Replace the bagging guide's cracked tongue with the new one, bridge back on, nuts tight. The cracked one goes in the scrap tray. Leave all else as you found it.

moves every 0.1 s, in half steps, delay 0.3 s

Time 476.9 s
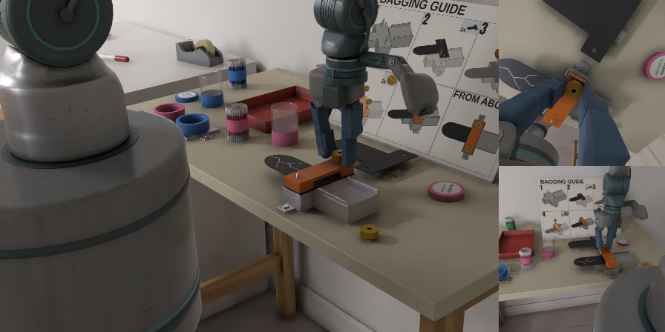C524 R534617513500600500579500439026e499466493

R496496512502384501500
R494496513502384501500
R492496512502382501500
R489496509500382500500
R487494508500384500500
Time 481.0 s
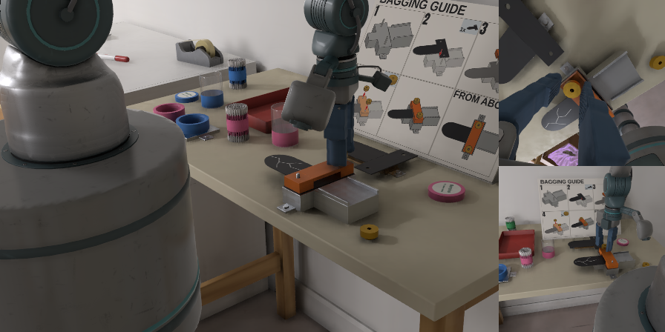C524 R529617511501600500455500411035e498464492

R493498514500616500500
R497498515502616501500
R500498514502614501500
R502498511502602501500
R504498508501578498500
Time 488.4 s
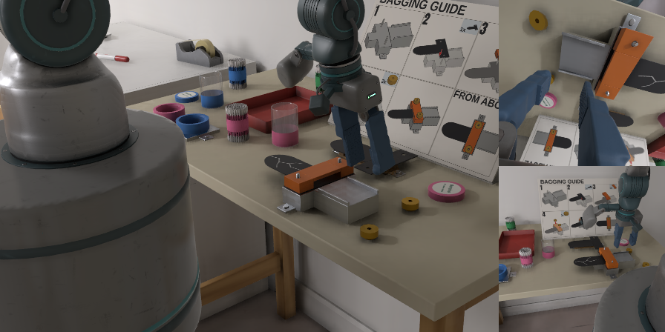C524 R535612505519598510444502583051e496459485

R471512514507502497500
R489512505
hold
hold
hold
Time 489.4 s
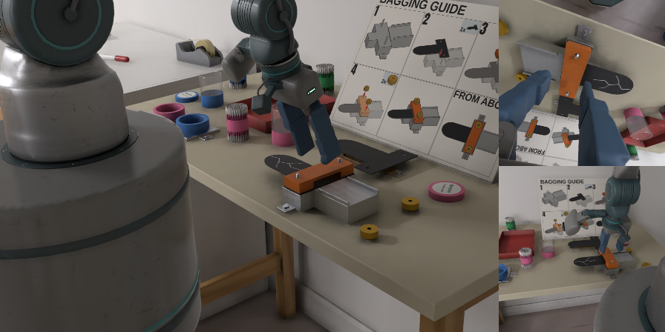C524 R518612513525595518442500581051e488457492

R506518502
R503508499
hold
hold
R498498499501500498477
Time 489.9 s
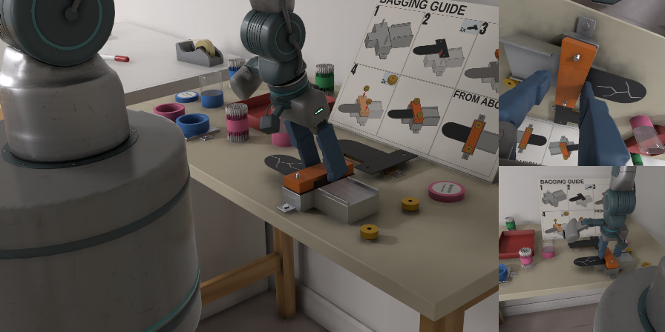C524 R521620514525595518442500581051e495464497

hold
hold
hold
R498494499
R498484499
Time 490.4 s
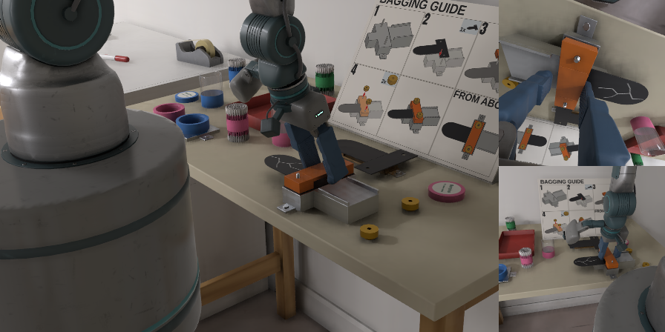C524 R521621514525595518442500581041e496465497

R498472499
R498464499
R502460497
R514462483
R530470467
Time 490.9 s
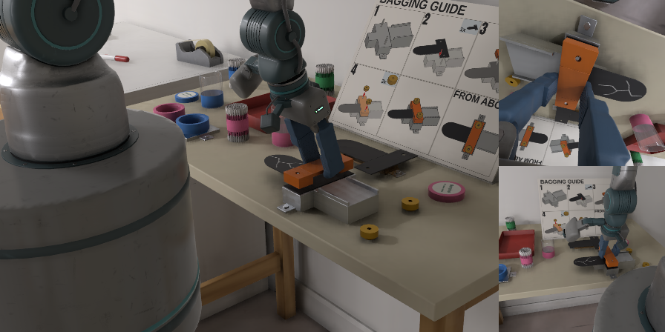C524 R521618514525595518442500581039e494462495

R552488446
R569504431
R577516424
R577520424
R576522426
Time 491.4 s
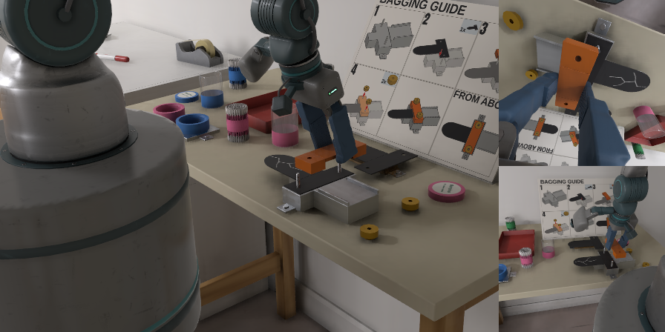C524 R527611507525595519442500581039e492456485

R573524426498500499500
R569530431
R561534440
R542534461
R521528480
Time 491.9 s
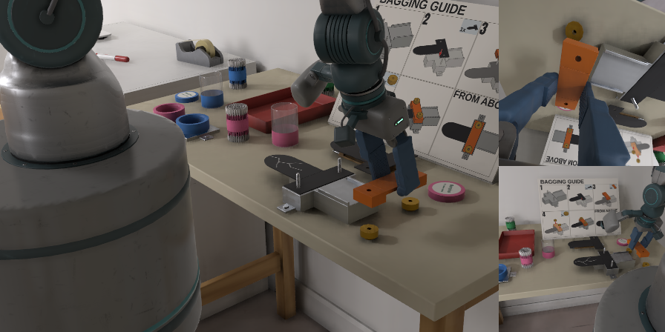C524 R548617487525595519441499581039e507464470

R506514495
hold
hold
hold
hold
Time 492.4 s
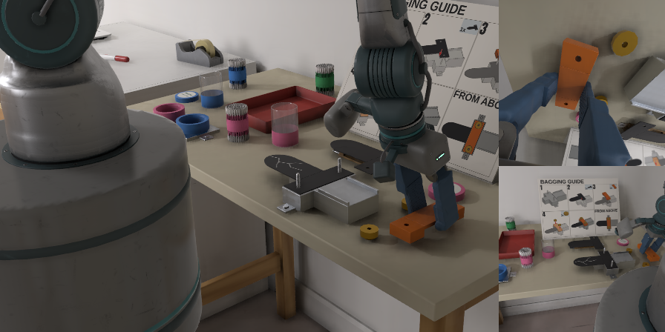C524 R558626478525595518441500581039e516472463

hold
hold
R496498502
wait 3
R496502499
R496508499502500501500
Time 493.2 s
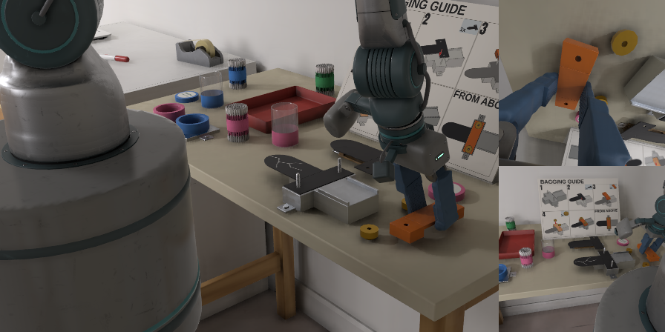C524 R558626478525595518441500581039e516472464

R497510498
R497510498
R497506501
R499500502500500500513
R497498501
hold
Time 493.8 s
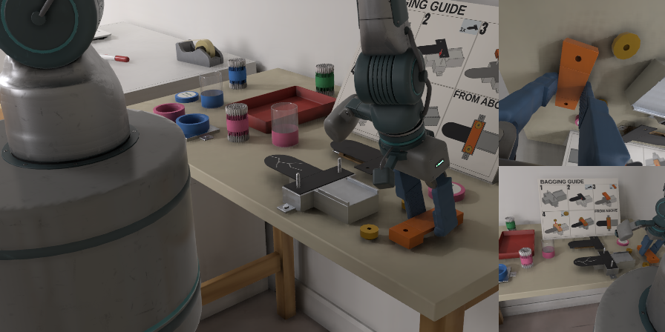C524 R557628477525595519441499581039e517474463

hold
hold
hold
R496486502
R495474504497498501500
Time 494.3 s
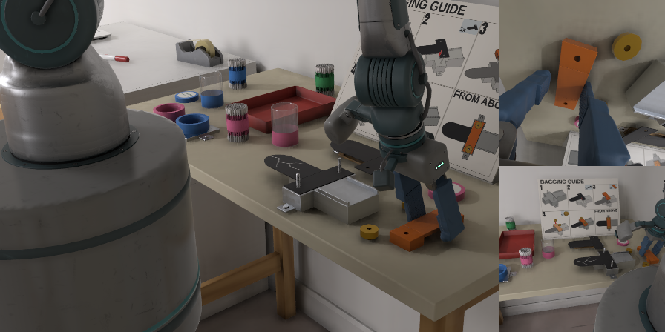C524 R557629478524595519441499581052e518475463

R493470503493492500500
R494474501487486498500
R491472503478474497500
R480470508471464500518
R460466523473462501500
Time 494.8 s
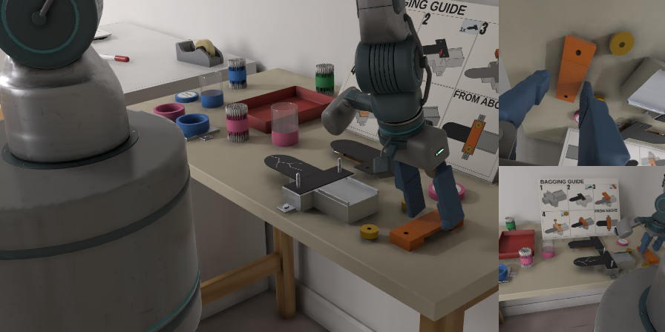C524 R557624478524596516438502579052e515471464

R439468538476462503500
R424476550475458507500
R414486555474452509500
R411490558472448510500
R413490556472446510500
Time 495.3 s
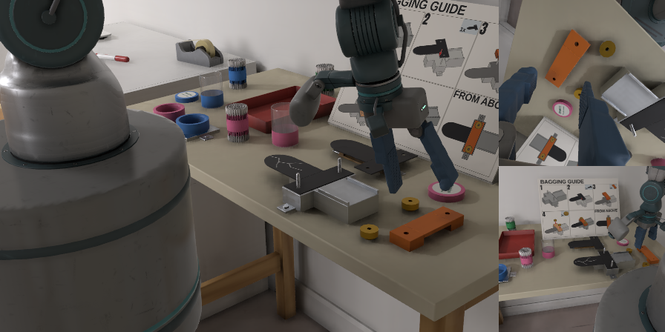C524 R548615484520598501416517552070e505463473

R413490556471444507500
R414490557471442507500
R417490557469440506500
R421496555469440506500
R432508545469446506500
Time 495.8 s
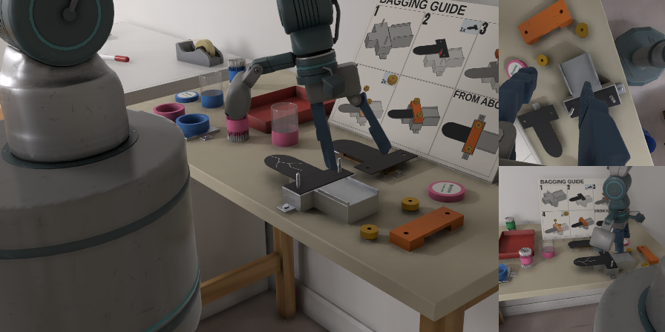C524 R526612500518597484402518499070e492459492

R450518534469454506500
R471520517472464505500
R489518505479476502500
R497510498489488502500
hold
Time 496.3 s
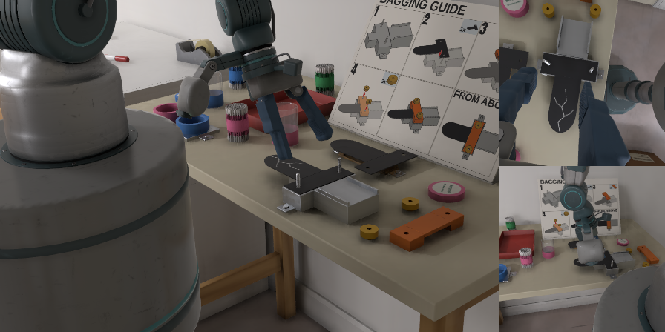C524 R509614513525591467415505448070e478463512

hold
hold
hold
R502498497
hold
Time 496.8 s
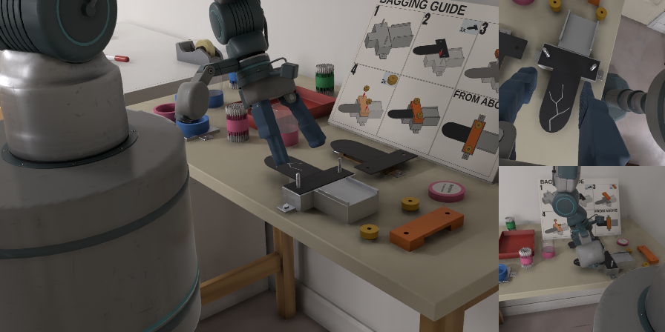C524 R508616513527588462419500441070e476467517

R502498497
hold
hold
hold
R498508499
R498520499
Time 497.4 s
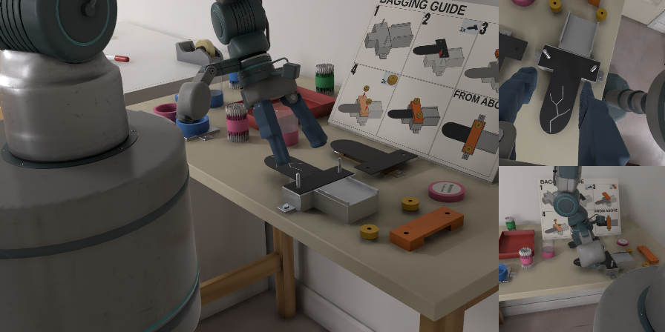C524 R509616513527588462419500442070e477467517

R500530500
R502534501
R503528499
R501518498
R501508498
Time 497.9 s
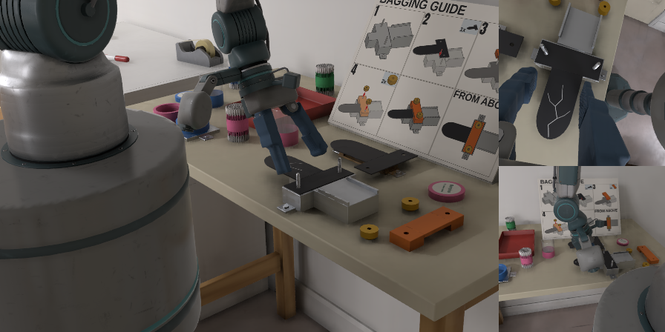C524 R509621513527588462419500441070e478470520

R498502499501500498476
hold
R499498497500500500500
hold
hold
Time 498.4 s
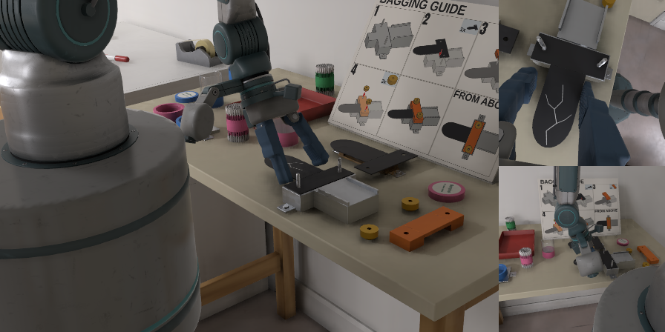C524 R509625514528588462419500442070e480475522

hold
R499496497
R498484499
R498472499
R499464497
R499460497
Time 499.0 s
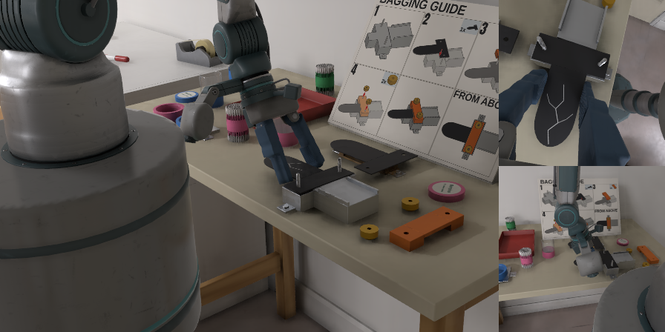C524 R509625514527588462419500442056e480475522

R500458500501494503500
R500454507501484506500
R501444527502472511500
R504436554503460517500
R506450582503456517500
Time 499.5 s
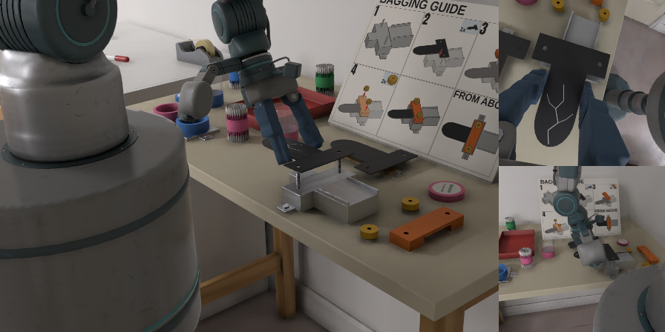C524 R509615514527589463421499439056e477467517

R508472601504456515500
R509488611504458512500
R508496612505460511500
R508498612506460509500
R509498611506460509500
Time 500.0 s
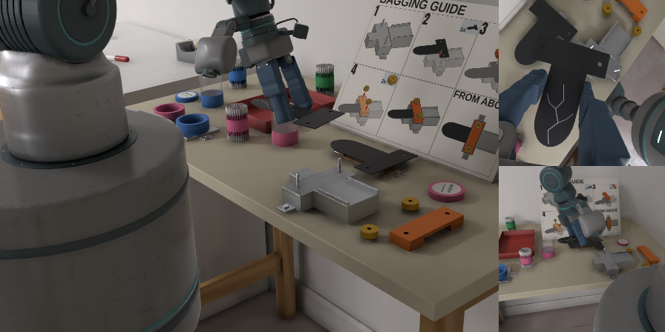C524 R511603534526593476449492414056e471458511

R507498609507460507500
R509500611505460506500
R509500611507460505500
R509500611507460505500
R509498611508458503500
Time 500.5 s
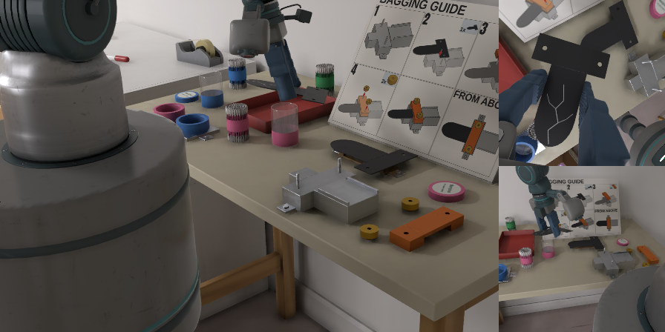C524 R513603564524596488485492401056e470465519

R509498611509458501500
R510508609509456501500
R507522602507454500500
R506544579508454498500
R504558554509458497500
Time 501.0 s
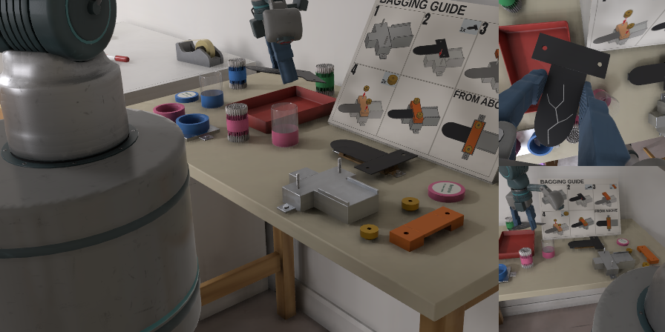C524 R516603595523597502524496403056e470475529

R503552527508470496500
R503536507505482496500
R501518498
hold
hold
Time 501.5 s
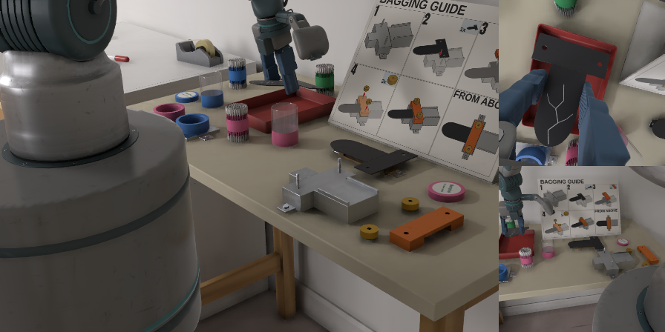C524 R517616612521597514556500417056e472490537

hold
hold
R502508494
R504520491
R503532492
R502538494
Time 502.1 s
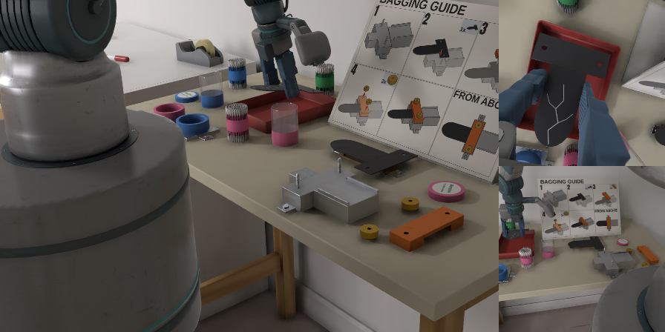C524 R517618612522596515558500418056e473491537

R499532497
R499518497502498501500
R499506497
R501500496500500500510
R499498497500500500509
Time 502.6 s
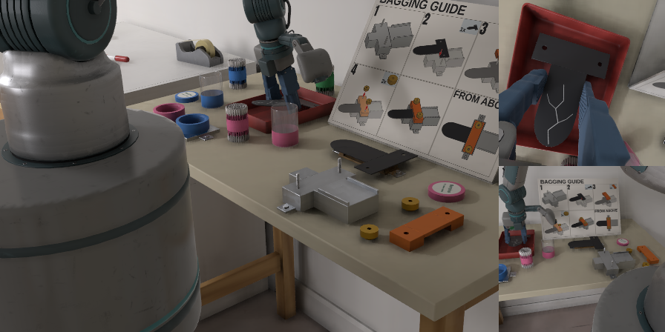C524 R518627611521596515558500418056e474496539

R499498497500500500500
hold
R499496497
hold
hold
